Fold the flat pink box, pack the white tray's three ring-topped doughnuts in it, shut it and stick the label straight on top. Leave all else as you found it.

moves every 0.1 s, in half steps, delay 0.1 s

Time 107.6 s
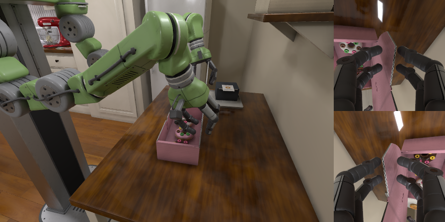C530 R521566346538591516413528541026t518479647i518521646m482521647r482479647e430540355 L541566429526592469596472497025t519521647i518480647m482479647r482521647e458547458

hold
Le489482501
L496498502
hold
hold
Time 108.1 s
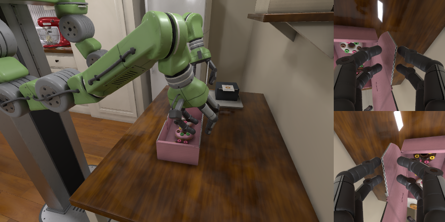C530 R521565346538591516413529541026t518479647i518521646m482521647r482479647e430541355 L540565429526592469596472497026t519521647i518479647m482479647r482521647e457546458

L497498500
hold
Rt500506500i500495500m500495500r500505500 Lt500495500i500505500m500505500r500494500
hold
Rt500506500m500494500r500505500 Lt500495500i500505500m500506500r500494500
Rt500506500i500495500m500494500r500505500 Lt500495500i500505500m500506500r500494500
Rt500506500i500495500m500494500r500505500 Lt500495500i500505500m500506500r500494500
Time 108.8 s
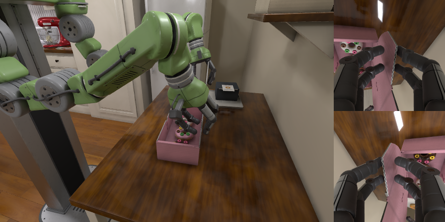C530 R521565346538591516413529541015t518486647i518516646m482516647r482484647e430541355 L540565429526592469596472497015t519515647i518484647m482484647r482515647e457546458

Rt500506500i500495500m500494500r500505500 Lt500495500i500505500m500506500r500494500
Rt500506500i500495500m500494500r500505500 Lt500495500i500505500m500506500r500494500
Rt500501499i500495500m500499499r500505500 Lt500495500i500505500m500506500r500494500
Ri500495500r500505500 L497498500t500501500i500506500m500500499
Ri500495500m500500499r500505500 Lt500499500i500503500m500503499r500498499
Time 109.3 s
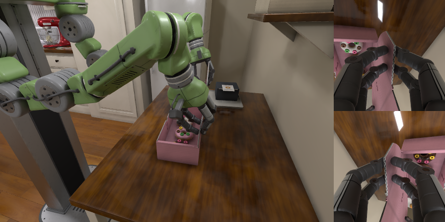C530 R521565346538591516413529541002t518491647i518509647m482511647r482491647e430541355 L540565429526592469596472497002t519509647i518491647m482490648r482508648e457546458

Rt500508497i500494497m500491497r500506497 Lt500490495i500512494m500515493r500486493e494492500
Rt500517493i500484491m500479491r500517491 Lt500481490i500521487m500527486r500475485
Rt500523488i500474483m500469483r500526483 Lt500476486i500529481m500534479r500468479
Rt500523487i500471481m500469481r500528481 Lt500478487m500532480
R495498503499512502500i500471482m500470482 L493498499500488500500t500479488
